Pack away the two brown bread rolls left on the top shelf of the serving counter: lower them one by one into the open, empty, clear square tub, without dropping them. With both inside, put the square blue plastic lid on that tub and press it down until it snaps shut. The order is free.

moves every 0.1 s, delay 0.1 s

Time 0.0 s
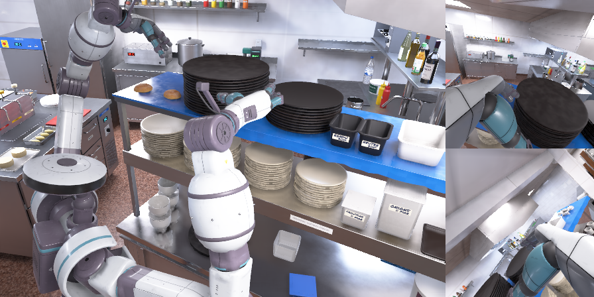C530 R521586474494512599599488508119t521486652i530630654m506630655e508693381 L449581573563578500499501400119t521514652i530370654m506370654e350622592

hold
Ri499500500m500498500
Ri497500500m500476498
Ri494500500m501446482
Ri493500499m502435454
R500500500m502454449
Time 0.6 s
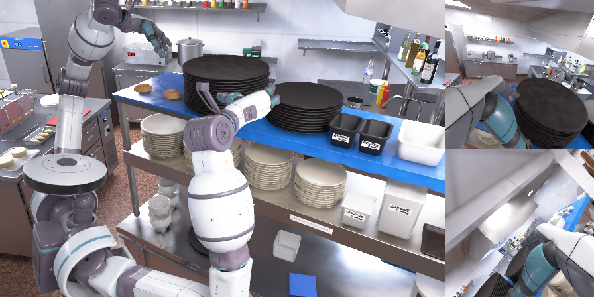C530 R521586474494512599599488508101t521486652i525629653m506586643e508693381 L449581573563578500499501400119t521514652i530370654m506370654e350622592

Rm502481465
hold
Rm500498492
Ri499499500m500500494
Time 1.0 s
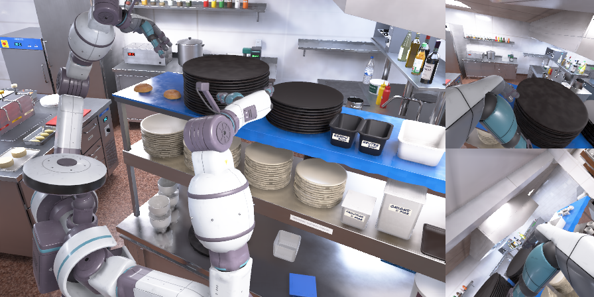C530 R521586474494512599599488508083t521486652i522626654m508555598e508693381 L449581573563578500499501400119t521514652i530370654m506370654e350622592

R496501505498500499500t500503501i499496501m500500496 L498500505
R490503512494499498500t500507501i500494500 L494500514
R481506523490499496500t500510501i500493499 L488499525
R474508532487498494500t500510500i500492499 L483499535
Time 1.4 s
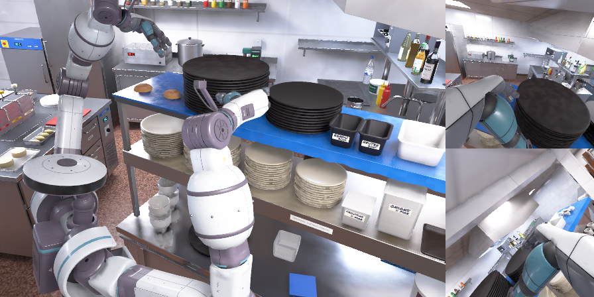C530 R519587476493517598599486509074t522492653i521618656m508554593e509692382 L447581576563578500499501400119t521514652i530370654m506370654e349623593

R469509540484498493500t500510500i500498500 L479499543
R466509544482497493500t500505500i500497500e503469530 L477499548e481513517
R464509546481497494500t500506500i500496500 L477499549e480513516
R463508546481496494500i500497500 L476499548e481514515
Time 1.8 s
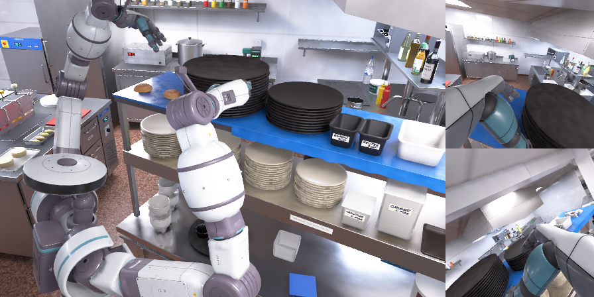C530 R506592492493539592597480516061t522502653i521612655m508554593e511682392 L439580594563578500499501400119t521514652i530370654m506370654e343628600

R464508547482496495500t500517500i501486500m500500497 L477499547e484514515
R466506549483496495500t500501500i500499500m501500500 L477498549e485513513
R467504551484497496500i500503500m500500501 L478498549e485512511
R468504552485498497500 L477500550e487513511
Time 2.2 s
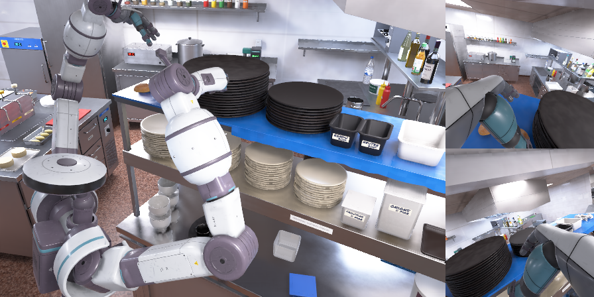C530 R491596511492561579594478527049t522511653i522605655m509554592e510667409 L430579613563578500499501400119t521514652i530370654m506370654e336633606

R467501552486498497500e483460539 L476499549e489511510
R467499552487497497500e478459534 L476498548e489510509
R467499550489496498500e479465537 L477498547e491508507
R467501550490495498500e482472543 L477498547e492507506
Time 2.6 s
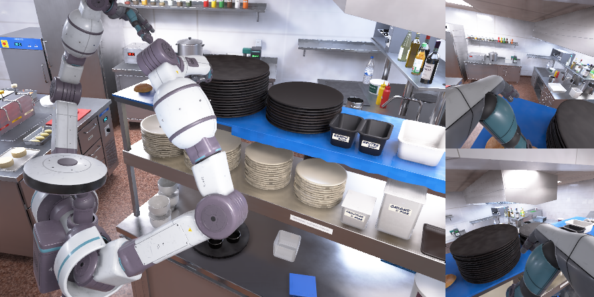C530 R478597532492576565592481534055t522506653i522609655m508554593e504651426 L421579634563578499498500400119t521514652i530370654m506370654e331638610

R467504550491495498500e483477546 L478500548e495507506
R467504550491494497500e481479546 L480499548e496505504
R466506550491492498500e481483546 L481501546e498503502
R464505549492491498500e480485545 L482499539
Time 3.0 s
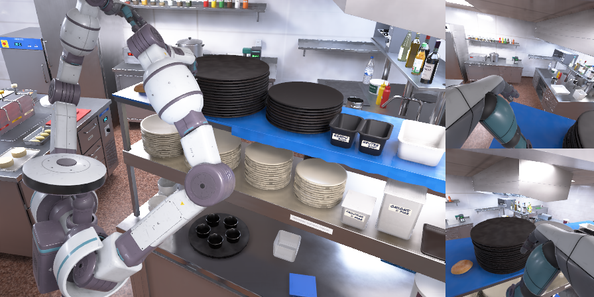C530 R464599552490584552588484544055t522506653i522609655m508554593e496641444 L412578653563578499498500400119t521514652i530370654m506370654e329640612

R463507547493491498500e480488545 L484499529
R462506545494490498500e479490543 L488497520
R464509546494489499500e479493544 L494499511
R466509548494489500500e475490536 L499499504
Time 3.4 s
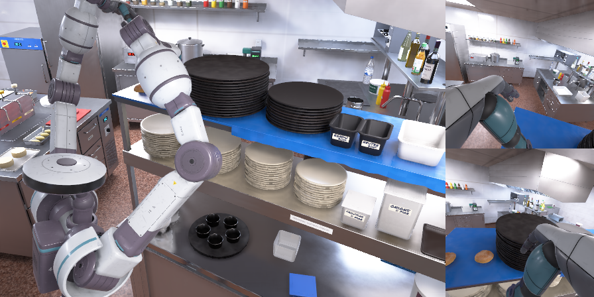C530 R448602571485590541581487557055t522506653i522609655m508554593e487635463 L406578665563578499499500400119t521514652i530370654m506370654e329640612

R469510550495489500500e473488530 L501499501
R470511550496490500500
R471513550497490501500
R472513552498490502500
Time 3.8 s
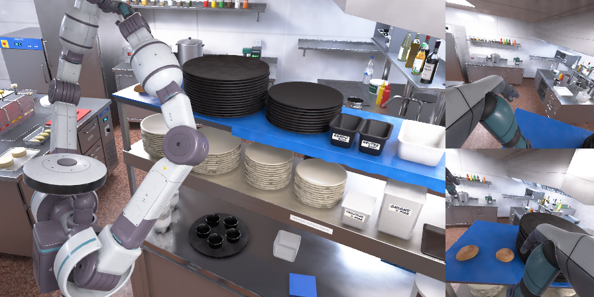C530 R435606591480593530571492570055t522506653i522609655m508554593e477631478 L406578666563578500499501400119t521514652i530370654m506370654e329640612

R476515554499490503500e480508541
R478516554499491503500e476504534
R480517553500491503500e474499526
R481516552501491503500e471495520
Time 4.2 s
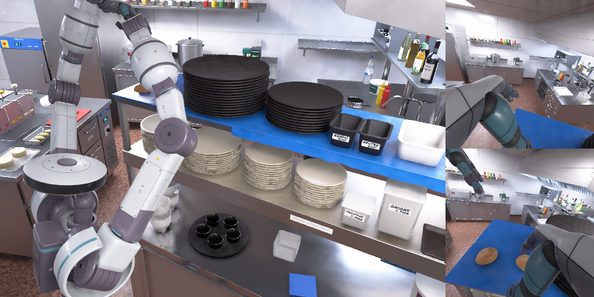C530 R425612613473593524561498579055t522506653i522609655m508554593e467634496 L406578666563578500499501400119t521514652i530370654m506370654e329640612

R484515549502492503500e471495518
R486514544502494503500e473498517
R491512536502496503500e479501515
R495509528502497502500e483500510
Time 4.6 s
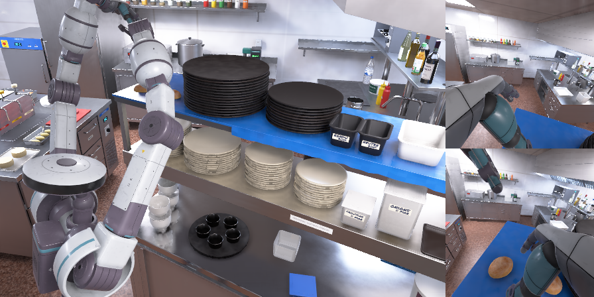C530 R418618632467592520552499585055t522506653i522609655m508554593e454632505 L405578665563577500499501400119t521514652i530370654m506370654e329640612

R499506517502498501500e491500505
hold
hold
hold
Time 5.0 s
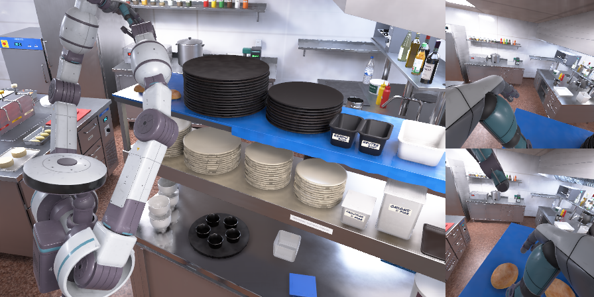C530 R417621638466592521550499587055t522506653i522609655m508554593e449632509 L406578666563577500499501400119t521514652i530370654m506370654e329640612

R500499499
hold
hold
L500502503
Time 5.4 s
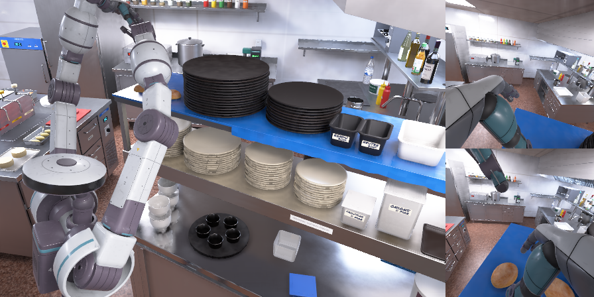C530 R417620638466591521550498587055t522506653i522609655m508554593e449632508 L406578665563577500499501400119t521514652i530370654m506370654e329640612

hold
hold
hold
hold
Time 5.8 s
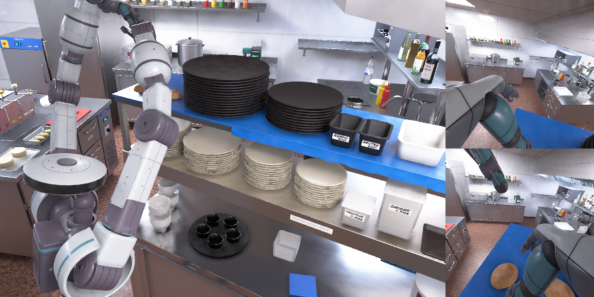C530 R417620638466591521550499587055t522506653i522609655m508554593e449632508 L406578666563577500499501400119t521514652i530370654m506370654e329640612

R499503502500497499500
R498505504500494498500
R496508506500491497500
R495509507500488496500e497504508
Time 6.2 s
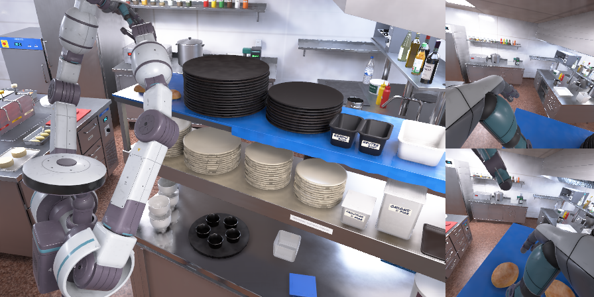C530 R416622639466592520545498589055t522506653i522609655m508554593e449633509 L406578666563577500499501400119t521514652i530370654m506370654e329640612

R494512509499485495500e493506510
R492512509499483495500e492509514
R491513509499482495500e492512518
R492513510499482495500e488512519
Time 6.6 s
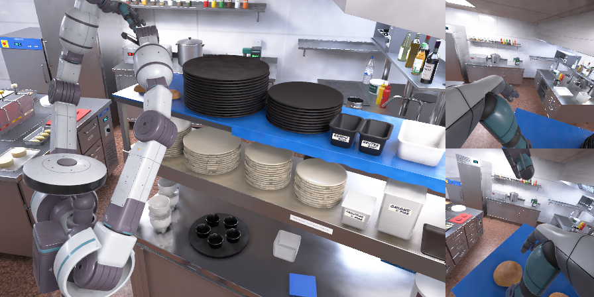C530 R414626642470595512525496597055t522506653i522609655m508554593e447636514 L405578666563577500499501400119t521514652i530370654m506370654e329640612

R493513510499482496500e484510520
R493513510498483497500
R494515507498486497500
R493518506499490498500 L500500500
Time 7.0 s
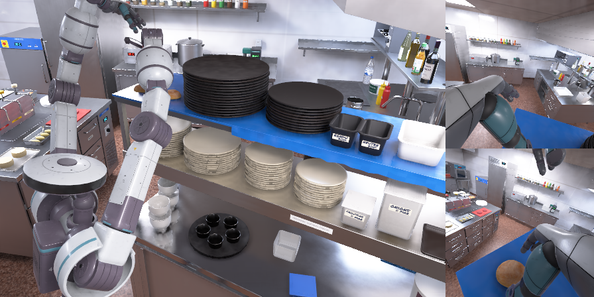C530 R411632645474596502500498600055t522506653i522609655m508554593e441641522 L406578666563577500499501400119t521514652i530370654m506370654e329640612

R496520502500494499500
R499521500
R501517498 L502500498
R500512499
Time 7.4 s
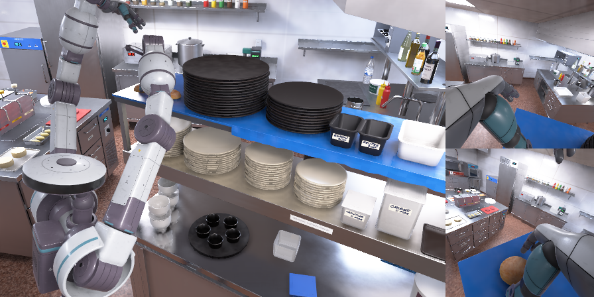C530 R410640646476597500493498600055t522506653i522609655m508554593e445645524 L405578666563577500499501400119t521514652i530370654m506370654e329640612

R498507500
L498500501
hold
hold
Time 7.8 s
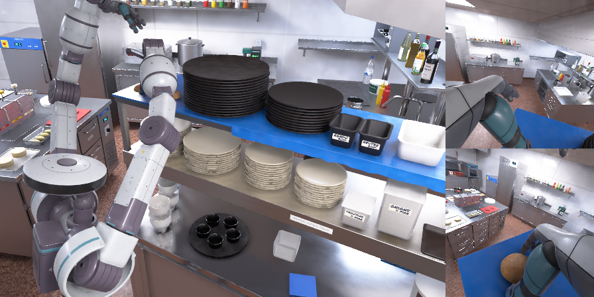C530 R409643646475597500493498600055t522506653i522609655m508554593e448645523 L406578666563577500499501400119t521514652i530370654m506370654e329640612

R502502499499500500500t500503500
R503503499t500506500i500496500e500499498
Rt500509500i500493500e500498497
Rt499511500i500490500
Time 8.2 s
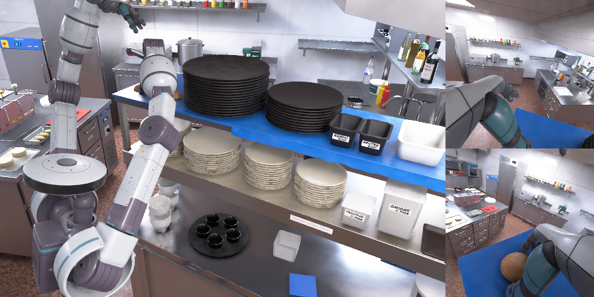C530 R410643646475597499493499600052t523508653i522608655m508554593e448645523 L406578666563578500499501400119t521514652i530370654m506370654e329640612

R499502501t498512500i500489500
Rt499500500i500500499
Rt499502500i500499500m500500498
Rt499502500i500499500m500500497
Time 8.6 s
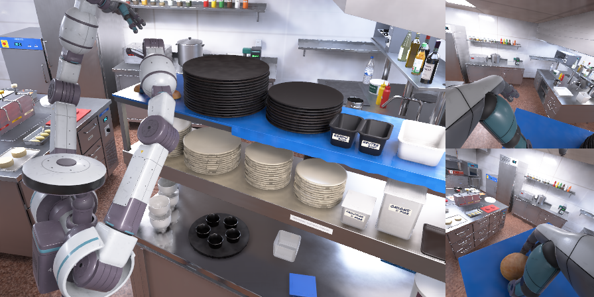C530 R410643646475597499493499600041t522516653i522600654m508554593e448645522 L405578666563577500499501400119t521514652i530370654m506370654e329640612

Rm500500496
hold
Rt499503500
Ri500498500m500500499
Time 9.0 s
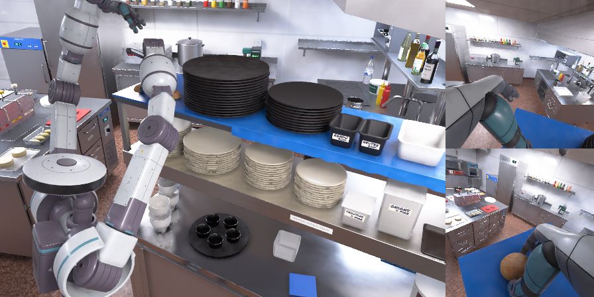C530 R410643646475597499493499600040t522516653i522599655m508555589e448645522 L406578666563577500499501400119t521514652i530370654m506370654e329640612

Rt499503500
hold
R500501502
R500498501i500498500
R500494501t499503500
R500489500t500503500i500498500
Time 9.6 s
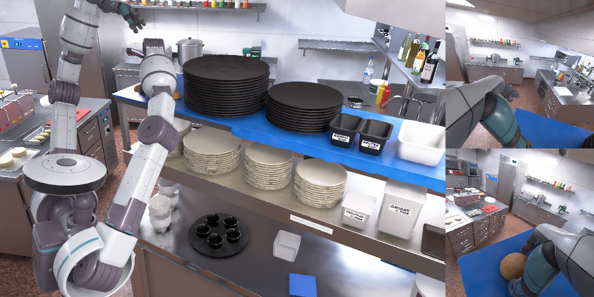C530 R410643646475597499493499600038t522518653i522598655m508555588e447645523 L406578666563577500499501400119t521514652i530370654m506370654e329640612

R499485496
R499483490t500503500i500498500
R501482485i500498500
R502484482i500498500
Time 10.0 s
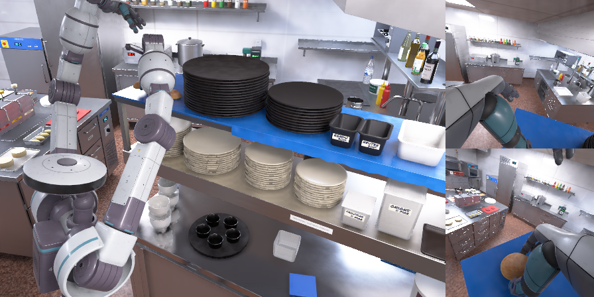C530 R410637644475597499493499600035t521520653i521597655m508555588e444643523 L406578666563577500499501400119t521514652i530370654m506370654e329640612

R502487483t500503500i500497500
R502490486
R501494493
R499498498t500503499i500497499
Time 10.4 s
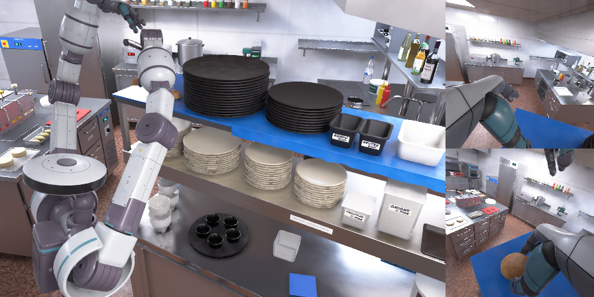C530 R410631637475597500493499600033t521521654i521595655m508555588e447640518 L406578666563577500499501400119t521514652i530370654m506370654e329640612

hold
hold
hold
hold
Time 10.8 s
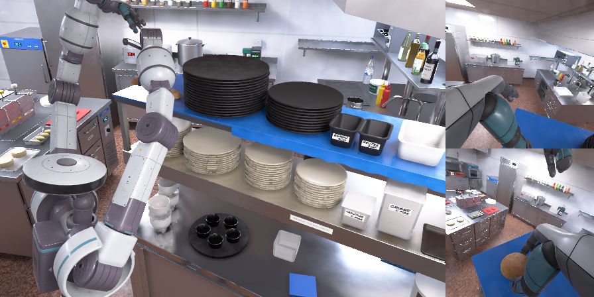C530 R410631637475597499493499600030t521523653i522593654m508555588e448640518 L405578666563577500499501400119t521514652i530370654m506370654e329640612

hold
R501500499
R499499494501500499500
R496498487503500499500e516490480
